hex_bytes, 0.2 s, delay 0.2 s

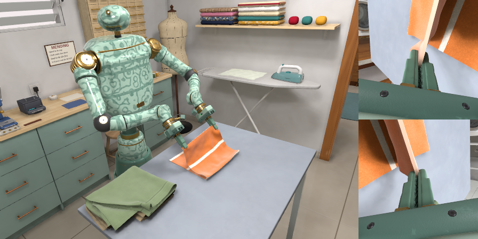R -9 655 1049, 52 70 -50, 50 -72 -49, 3. L 168 657 1235, 53 70 -49, -50 72 49, 3. Base. Camera 1598, -2 43 90, 100 5 0

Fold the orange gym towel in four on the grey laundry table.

7FD6627E87D27EE803FA37FA9B27ED82A8017F9FF1800800800
